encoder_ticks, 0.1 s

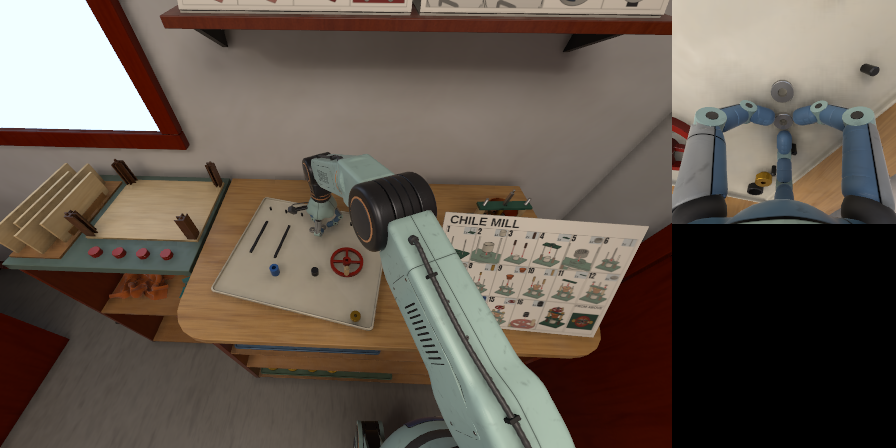R joints -25 62 55 -3 57 38, 597 288 6, 1 0 -100, 98 -19 1, 24, tips 0 -20 132, 17 10 133, -17 10 133. Torso joints 304. Base. Camera 46 214 701, 63 3 -77, 5 -100 0
1761,2757,2671,2011,2696,2475,24,0,-20,132,17,10,133,-17,10,133,304,0,0,2048

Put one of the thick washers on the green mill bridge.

1761,2757,2671,2011,2696,2475,16,0,-17,132,12,8,133,-13,8,133,304,0,0,2048
